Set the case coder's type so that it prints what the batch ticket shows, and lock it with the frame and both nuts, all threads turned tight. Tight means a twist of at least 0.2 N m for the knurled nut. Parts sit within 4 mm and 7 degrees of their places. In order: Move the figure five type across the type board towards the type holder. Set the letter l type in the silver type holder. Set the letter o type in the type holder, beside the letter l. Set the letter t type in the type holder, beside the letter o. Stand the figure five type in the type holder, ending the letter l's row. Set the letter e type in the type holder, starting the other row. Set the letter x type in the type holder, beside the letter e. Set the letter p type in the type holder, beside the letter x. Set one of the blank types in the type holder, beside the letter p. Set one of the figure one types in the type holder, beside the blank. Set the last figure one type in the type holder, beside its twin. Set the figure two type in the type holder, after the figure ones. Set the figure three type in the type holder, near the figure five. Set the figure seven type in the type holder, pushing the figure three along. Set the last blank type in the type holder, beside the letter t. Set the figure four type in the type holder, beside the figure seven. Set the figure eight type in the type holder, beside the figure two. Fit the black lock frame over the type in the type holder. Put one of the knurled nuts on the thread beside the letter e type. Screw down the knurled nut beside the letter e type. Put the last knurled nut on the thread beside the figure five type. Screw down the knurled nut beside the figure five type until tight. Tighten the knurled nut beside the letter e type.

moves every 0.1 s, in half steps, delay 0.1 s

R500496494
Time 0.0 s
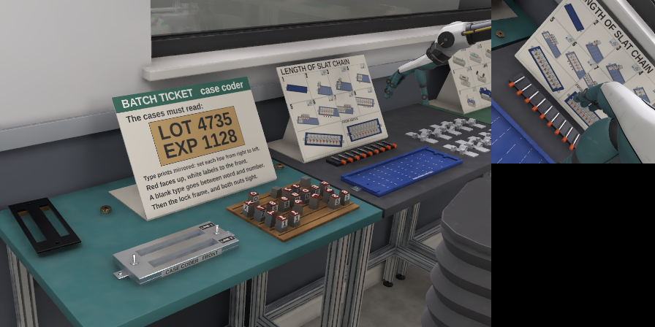C523 R622603649500600500418500558096t515488623i521606624m504606625r487607622l472604602e690530576

Rm500498500
Ri498500500m500481499r500489501l500498501
Ri496500500m500456485r500458494l502476507
Ri495500500m502445462r502437467l506446496
Rm502460457r503451448l507440468
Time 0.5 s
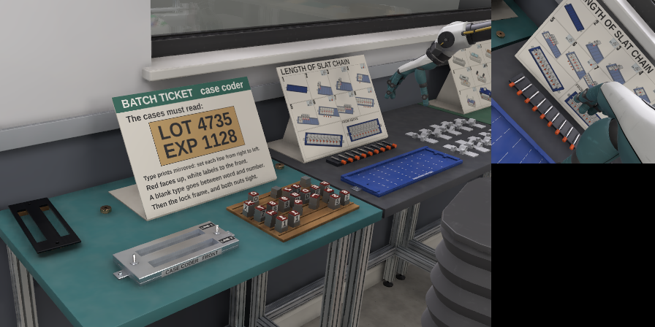C523 R622603649500600500418500558086t515488623i518605624m504571617r487575620l473588608e690530576

Ri498500500m502484470l505463455
Rl501490466
Rm500499494l500500486
Rm500500495r500500495l500501494
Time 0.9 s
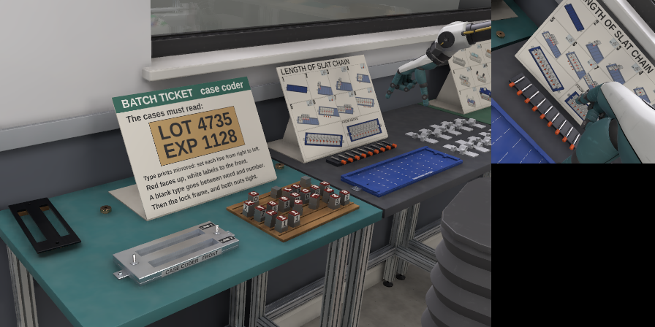C523 R622603649500600500418500558072t515488623i515605624m506544578r490540571l478538564e690530576

R502490496m500500497e500494500
R502476496e498480499
R500462496e498464499
R500456494e498456499
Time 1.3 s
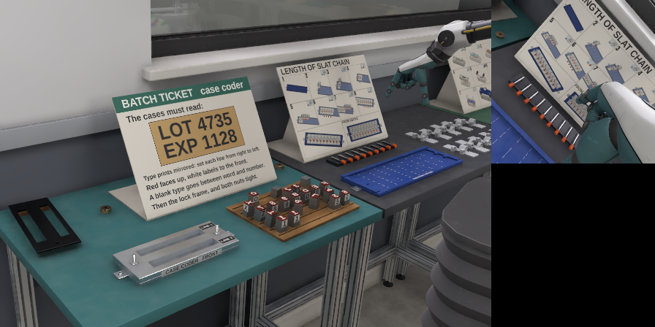C523 R622601649500600500418500558072t515488623i515606624m506544575r490540566l479539560e690526575

R500466494e497460501
Re496474500
hold
hold
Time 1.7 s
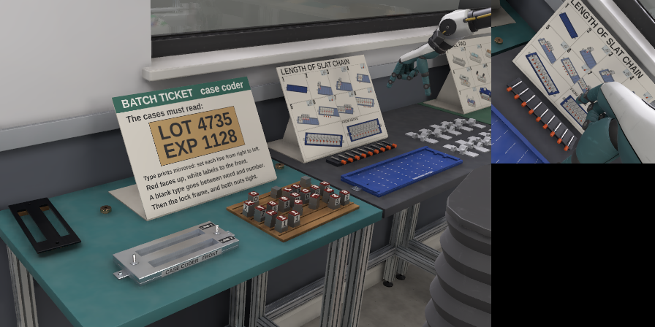C523 R622595649500600500418500558072t515488623i515606624m506544575r490540566l479539560e689520576

hold
R500494494
hold
B500503501
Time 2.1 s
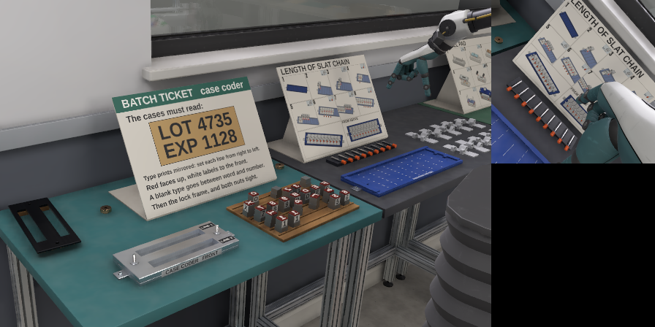C523 R622596649500600500418500558072t515488623i515606624m506544575r490540566l479539560e689521575

B501511503
B501522507
B501534510
B502543513
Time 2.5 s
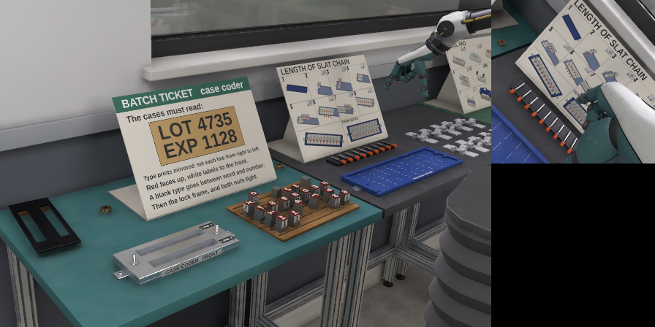C523 R616596645500600499418500557072t515488623i515606624m506544575r490540566l479539560e683521570

B502553515
B502560518
R504498491 B502564519
B502568521
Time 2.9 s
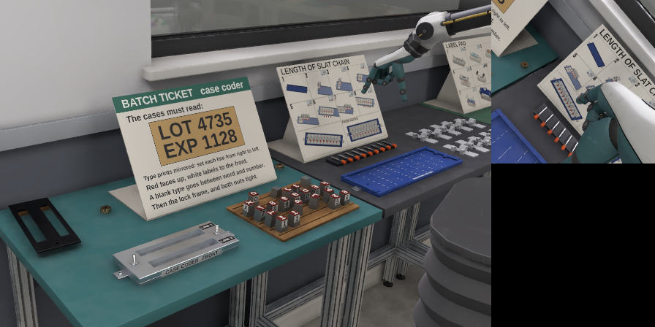C523 R593595625500600500415500553072t515488623i515606624m506544575r490540566l479539560e663521553

B502569521
R504496495 B502569521
B502566519
R502496496 B502561518
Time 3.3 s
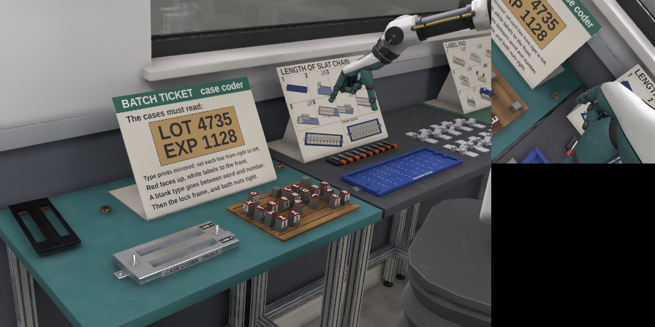C523 R567596598500600500412500547072t515488623i515606624m506544575r490540566l479539560e641522532

B502555517
B502548515
B502537511
B501528508
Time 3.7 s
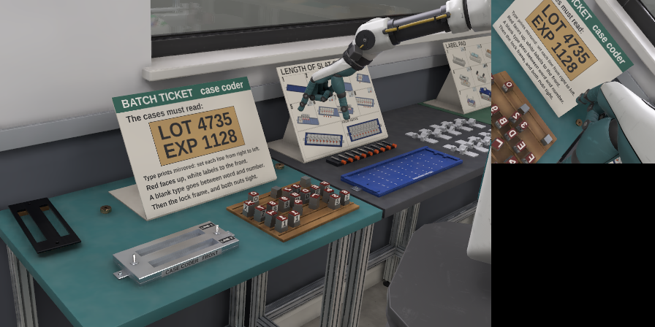C523 R547595577500600500410500543072t515488623i515606624m506544575r490540566l479539560e625521516

B500516505
R504498500
hold
hold
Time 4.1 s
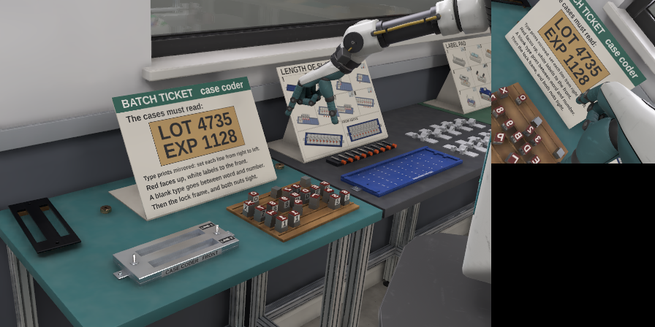C523 R543596572500600500409500542072t515488623i515606624m506544575r490540566l479539560e622521512

hold
hold
hold
hold
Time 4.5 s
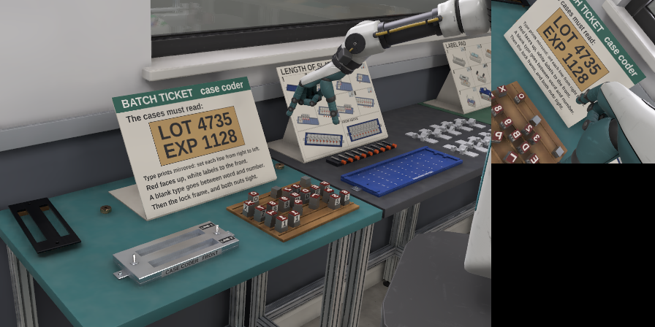C523 R543596573500600500409500542072t515488623i515606624m506544575r490540566l479539560e623521512

hold
hold
hold
hold
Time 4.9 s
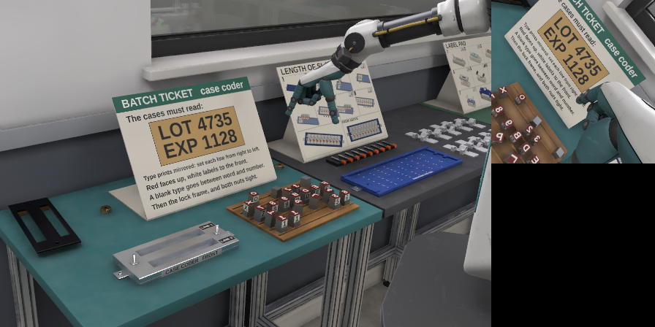C523 R543596572500600500409500542072t515488623i515606624m506544575r490540566l479539560e623521512

hold
R505494498503498499500
R517494505505496498500
R531498515506494496500
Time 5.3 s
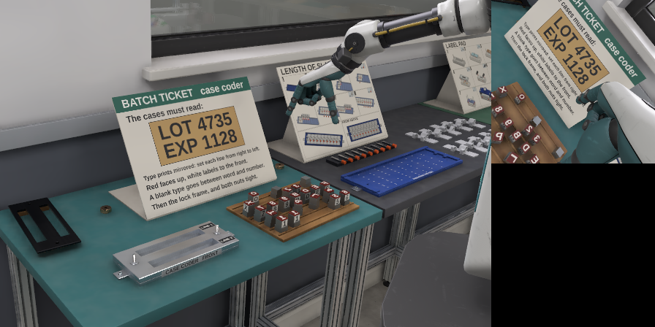C523 R544595573501600501409500542072t515488623i515606624m506544575r490540566l479539560e624522512

R545502523509490495500
R553506529510486491500
R558514526511482489500
R561522525510480487500e529578497
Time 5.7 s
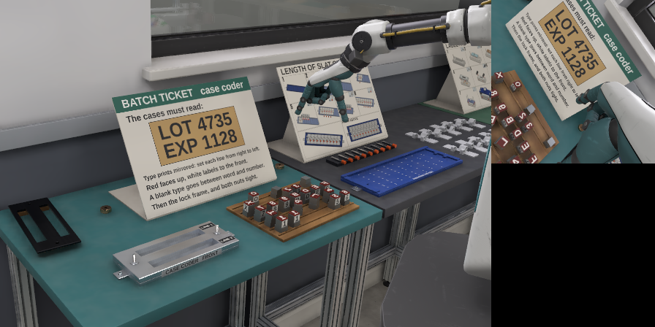C523 R552597579504600506406502535072t515488623i515606624m506544575r490540566l479539560e629531512

R558534518510476487500e520598500
R552546511506474485500e509602495
R540552502504472486500e493596497
R528560490501470487500
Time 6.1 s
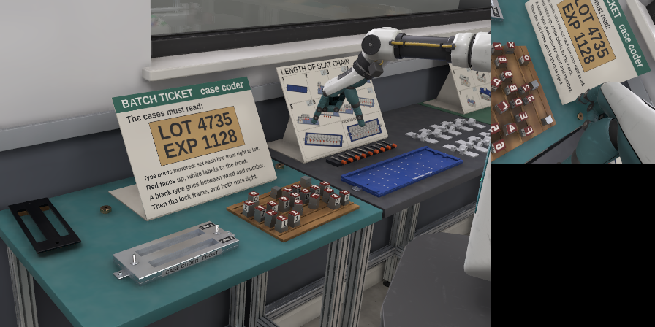C523 R563604583511598513402509519072t515488623i515606624m506544575r490540566l479539560e631550512

R511556483498466488500
R499558476498466488500
R487550473497470492500
R485538474497474492500
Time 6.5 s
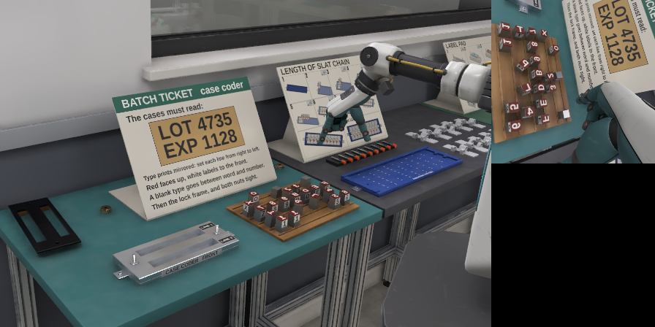C523 R565616581515598515401516497072t515488623i515606624m506544575r490540566l479539560e625565510

R486526477498480495500
R488518482497486497500
R494506489498492499500
hold
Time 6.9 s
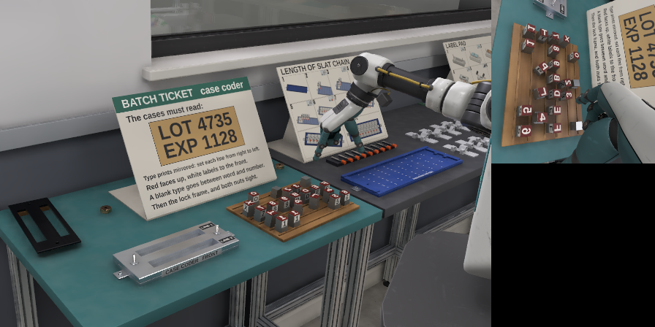C523 R562622577516598515403519485072t515488623i515606624m506544575r490540566l479539560e620571510

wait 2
R502496496
hold
R503494493
R501492492
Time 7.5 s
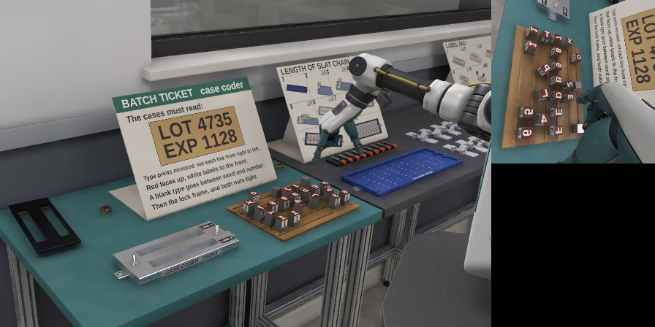C523 R562622577516598515403518484072t515488623i515606624m506544575r490540566l479539560e621571510

hold
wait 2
Rt500501500i500499500
Rt500512501i500489501
R502498496t500512501i500487501
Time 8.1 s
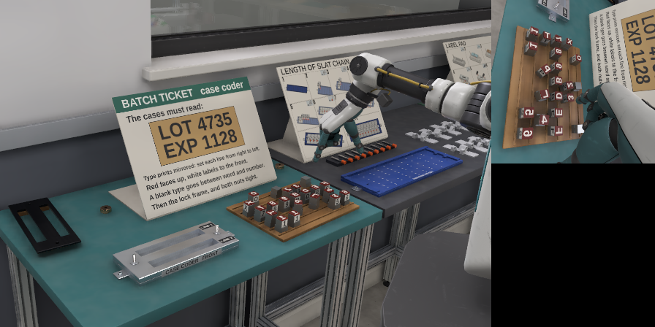C523 R562622577516598515403518484070t515489623i515604624m506544575r490540566l479539560e621570510

Rt500514501i500485501
Rt500513500i500486500
Rt500513500i500487500
Rt500513500i500488500
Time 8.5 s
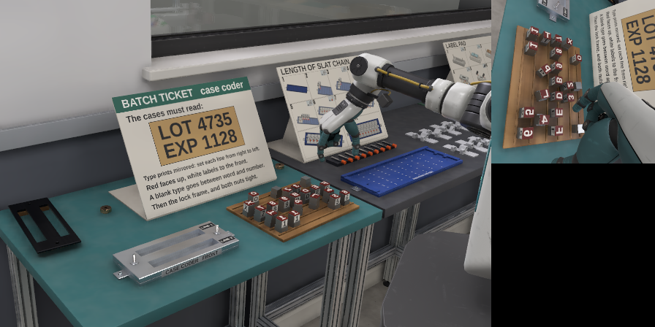C523 R563622577516598515403518484042t515507624i515584625m506544575r490540566l479539560e621570510

Rt500511500i500488500
Rt500510500i500488500
Rt500509500i500495500
Rt500507500i500496500
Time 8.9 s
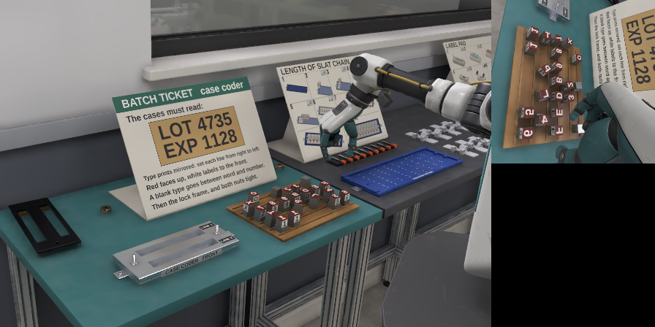C523 R563622577516598515403518484021t515521624i516569625m506544574r490540566l479539560e621570510

Rt501509498i501489498m500500499r500501499l500500499
Rt500502500i500498500m500500499r500501500l501500500
Rt501514496i501487496m500500498r500500499l500500499
Rt499498501i499504501m500500501r500500501l501500500
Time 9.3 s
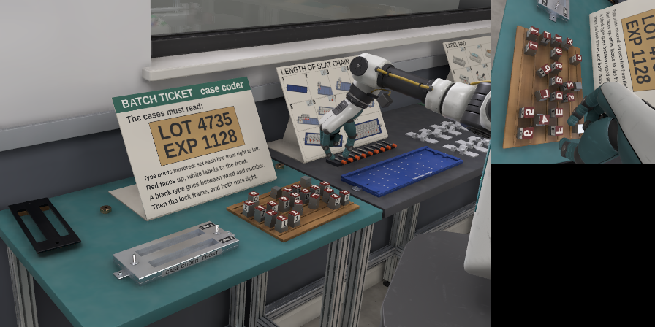C523 R563622577516598515403518484010t516529624i516563625m506544574r490541566l479539559e621570510

Rm500500501
Rl500500501
hold
hold
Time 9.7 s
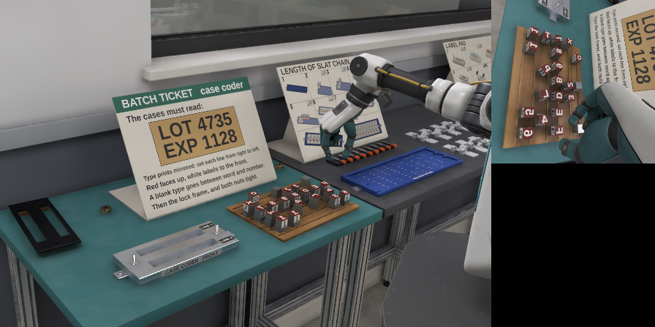C523 R563622577516598515403518484013t515527625i515566625m506544574r490540567l479539560e621570510

R504502486501490503500
R506508476501478507500
R509514467504464512500
R512520462502456516500
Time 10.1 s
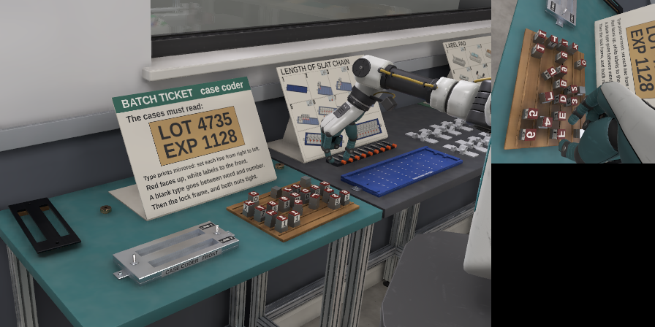C523 R563624574510598517405515472013t515527625i515566625m506544574r490540567l479539560e626567510

R513524458502452516500
R511524457499452517500
R510526461498456516500
R508532464496462514500
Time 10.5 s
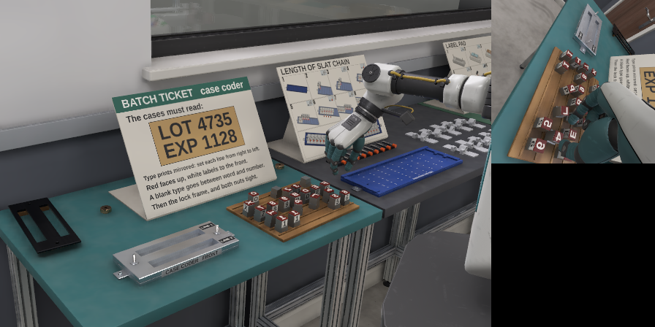C523 R565629566493598518418505443013t515527625i515566625m506544574r490540567l479539560e630564509

R506538474498472510500
R502538484498482506500
R501526492
R500510496
